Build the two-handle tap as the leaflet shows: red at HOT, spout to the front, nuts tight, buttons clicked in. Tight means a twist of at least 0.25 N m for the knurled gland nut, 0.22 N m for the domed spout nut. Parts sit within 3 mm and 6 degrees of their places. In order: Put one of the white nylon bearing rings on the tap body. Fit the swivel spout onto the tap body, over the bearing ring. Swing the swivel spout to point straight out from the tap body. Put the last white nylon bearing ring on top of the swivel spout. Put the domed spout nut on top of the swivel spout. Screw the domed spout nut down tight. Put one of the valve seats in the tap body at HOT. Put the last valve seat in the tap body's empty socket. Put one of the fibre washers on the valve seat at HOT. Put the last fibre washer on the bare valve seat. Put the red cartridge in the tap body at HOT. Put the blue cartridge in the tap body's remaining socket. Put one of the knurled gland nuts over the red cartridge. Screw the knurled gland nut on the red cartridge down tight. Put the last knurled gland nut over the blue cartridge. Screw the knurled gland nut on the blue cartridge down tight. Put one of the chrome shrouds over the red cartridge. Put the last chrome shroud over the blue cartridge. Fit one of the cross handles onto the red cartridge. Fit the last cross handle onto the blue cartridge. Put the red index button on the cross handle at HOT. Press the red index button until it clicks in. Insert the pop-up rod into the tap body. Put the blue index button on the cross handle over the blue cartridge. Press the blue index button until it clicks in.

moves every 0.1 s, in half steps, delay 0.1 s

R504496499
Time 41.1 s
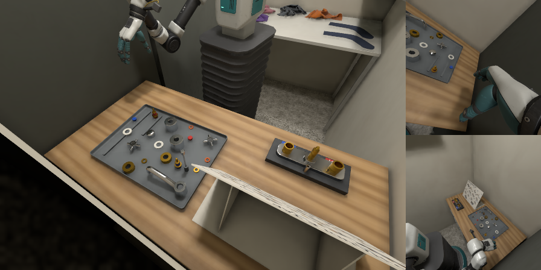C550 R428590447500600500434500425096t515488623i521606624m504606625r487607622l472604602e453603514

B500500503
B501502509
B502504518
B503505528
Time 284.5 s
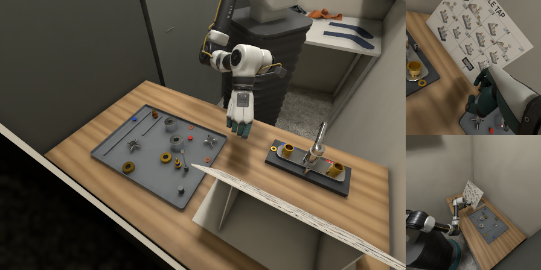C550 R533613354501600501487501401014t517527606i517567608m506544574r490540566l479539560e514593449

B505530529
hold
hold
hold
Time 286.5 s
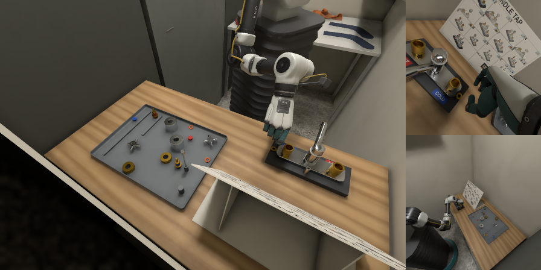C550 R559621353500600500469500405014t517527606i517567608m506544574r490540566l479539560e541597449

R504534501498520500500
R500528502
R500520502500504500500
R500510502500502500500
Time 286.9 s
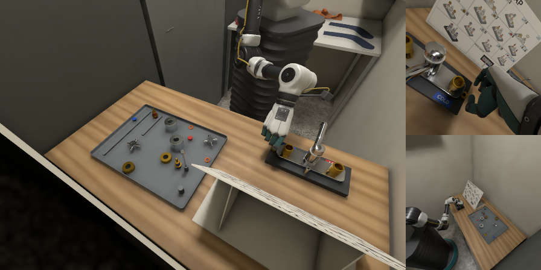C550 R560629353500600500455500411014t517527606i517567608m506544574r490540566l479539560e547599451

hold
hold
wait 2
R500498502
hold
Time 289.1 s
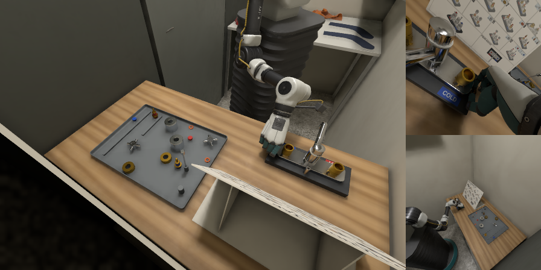C550 R561639354500600500454500411008t517530607i518562609m506544574r490540566l479539560e549600453

Rl501500497
R502498502t501505499i501497499m500500497r500500497
Rm500500497r500500497l501501497
R502500502m500500497r500500497
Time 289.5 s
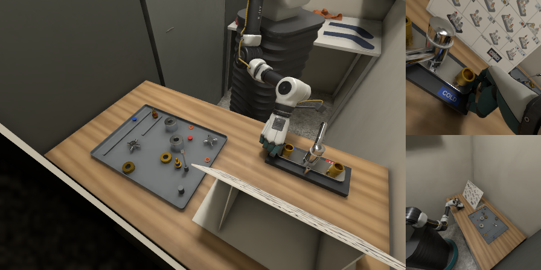C550 R561640354500600500454500411008t518530606i518562608m507544571r490540563l479539557e549600453

Rt500503498m500500497r500500497l500500498
R500500502i500496498m500500497r500500497l500500498
hold
R500498502m500500497r500501498l500501498
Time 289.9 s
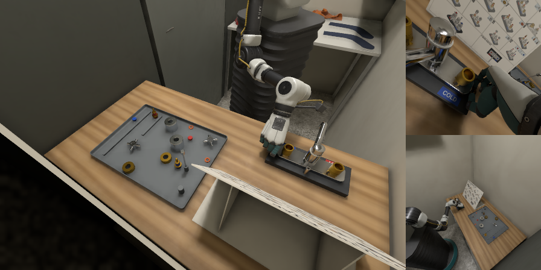C550 R561640354500600500454500411008t518530607i518562608m507544567r490540560l479540554e549600453

hold
hold
R500494502m500501500r500502499
R499490504
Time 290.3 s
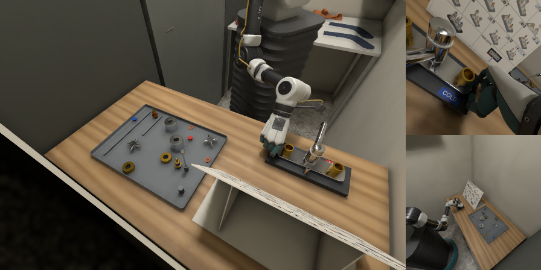C550 R561639354500600500454500411008t518531606i518562608m507544564r490541558l478541552e549600453

R498474502
R500456502
R506432499
R513420493
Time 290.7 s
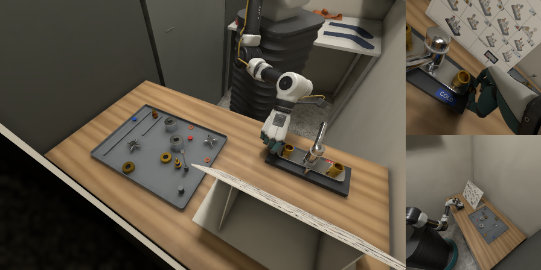C550 R560634354500600500454500411008t518531606i518562608m507545565r490542557l478541552e548600453

R532430477500502502500
R546450466
R543482470502502500500
R523506485
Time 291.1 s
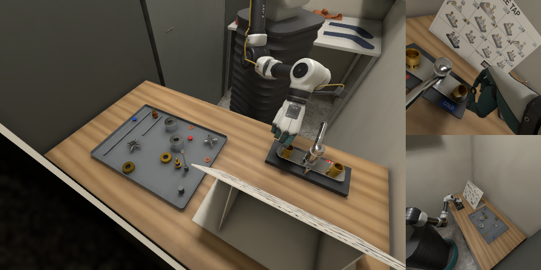C550 R567622349499600500453500412008t518531606i518562608m507545565r490542557l478541552e555597446

R509516496500502500500
R502510500
R502502502
hold
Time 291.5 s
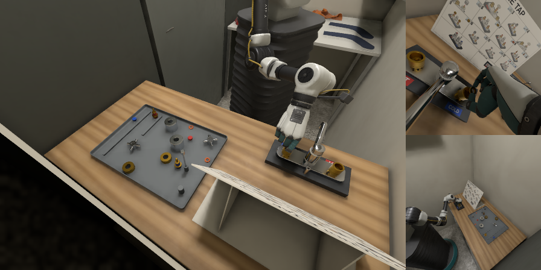C550 R568625347500600501452500412008t518531606i518562608m507545565r490542557l478541552e558596444

hold
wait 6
R500498502
R503504503
R503508505
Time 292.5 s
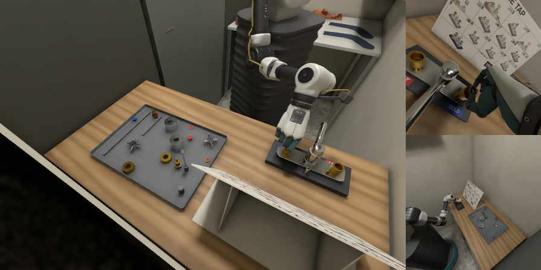C550 R569625347500600501452500412008t518531606i518562608m507545565r490542557l478541552e558597444

R505508505
R505508503498500500500
R503508503
R501506504
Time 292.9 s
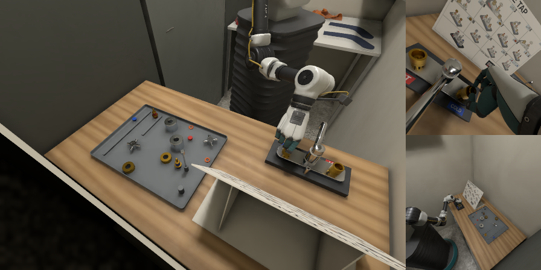C550 R569627348500600500453500412008t518531606i518562608m507545565r490542557l478541552e559597445

hold
hold
hold
Rt499501499i500498499
Rt500500499i500499500
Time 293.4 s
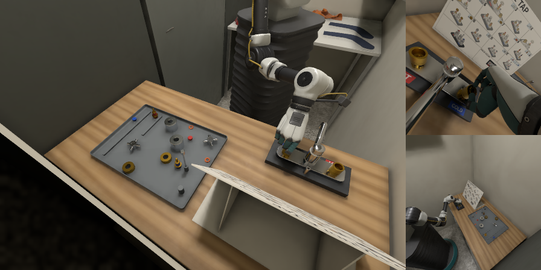C550 R569628348500600500452500412008t518531606i518562608m507545565r490542557l478541552e559597445

Rt500498500i500502500
Rt500495501i499505500
Rt499494501i499507500m500499502r500500502l500500502
Rm500499505r500500503l501498503
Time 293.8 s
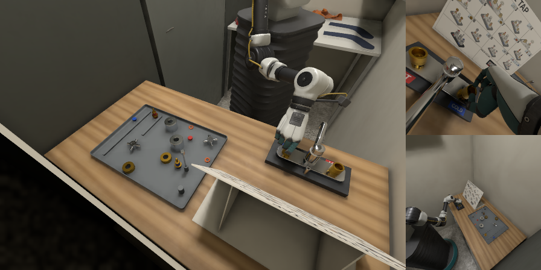C550 R569628348500600500452500412013t518527607i517566608m507545565r490542557l478541552e559597445

Ri500502500m500500506r500500504l500499505
Rm500500506r500500503
Rm500500504r500498504l500500503
Rm500499503r500498504
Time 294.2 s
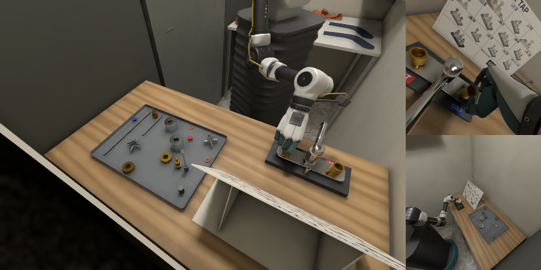C550 R569628348500600500452500412017t517524607i517569608m507544572r490542562l478539557e559597445

R500490502l501500502
R500480502
R502472502r500500501
R502474502
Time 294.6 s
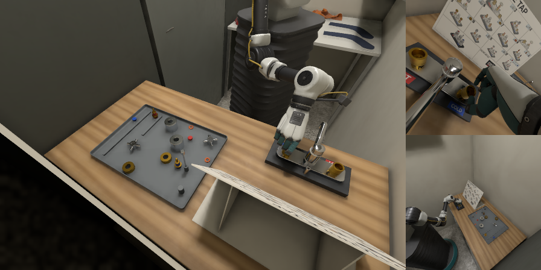C550 R569627348500600500453500412017t517524607i517569608m507543574r490540565l479539559e559597445

R502480502
R500486502
hold
R500494502
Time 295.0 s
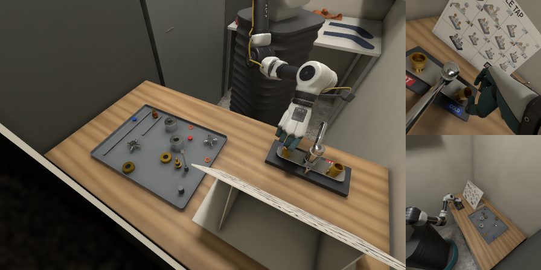C550 R569623348500600500452500412017t517524607i517569608m507543574r490540566l479539560e559597444

hold
hold
R484498501t500499500i499501500
R462500502
R431504503500504500500i500501500
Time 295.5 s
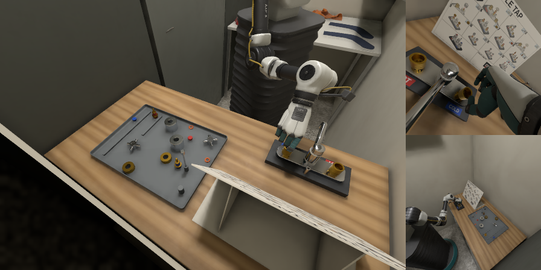C550 R568623348499600500452500412017t517524607i517569608m507543574r490540566l479539560e558596444

R410506501
R396508500500506498500
R392508501500506498500
R392508501500506500500
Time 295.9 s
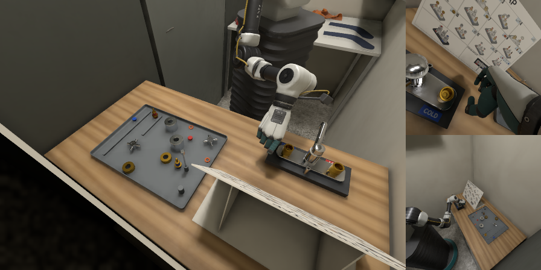C550 R552625347500600500450500413018t517523607i517570608m507543574r490540566l479539560e542595445

R392506501500506500500
R392506501500506500500
R392508501500506500500
R392508501500506500500
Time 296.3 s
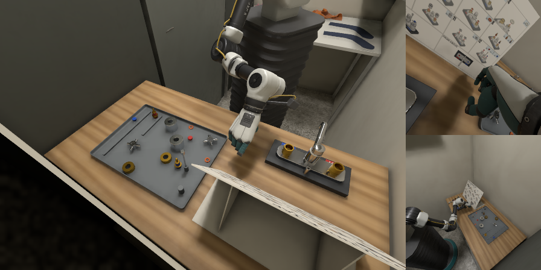C550 R529627347501600500447500415018t517523607i517570608m507543574r490540566l479539560e520588446

R394508500498506500500
R398508500498506502500
R408512501500506502500
R443516500
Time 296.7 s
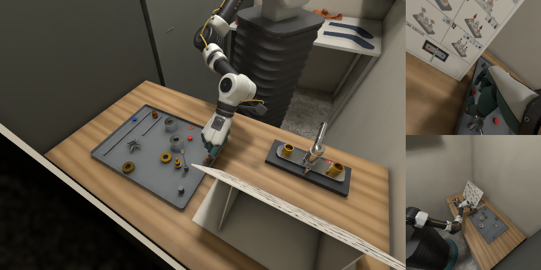C550 R505630347500600500443500418018t517523607i517570608m507543574r490540566l479539560e502575448

R478522501
R498518500
R502512502
hold
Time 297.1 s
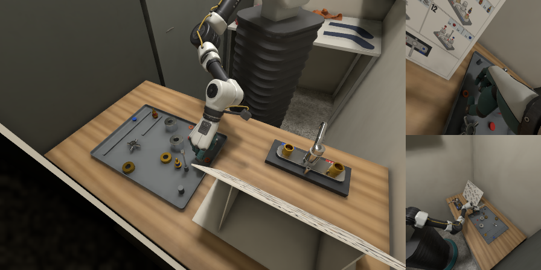C550 R499634347500600500442500419018t517523607i517570608m507543574r490540566l479539560e503576448

hold
hold
hold
hold
R500516500500504500500
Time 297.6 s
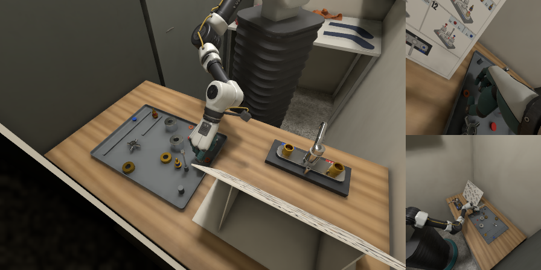C550 R499635347500600500442500419018t517523607i517570608m507543574r490540566l479539560e503577448

R500534500498508500500
R502544500500508500500
R502538500
R502522500
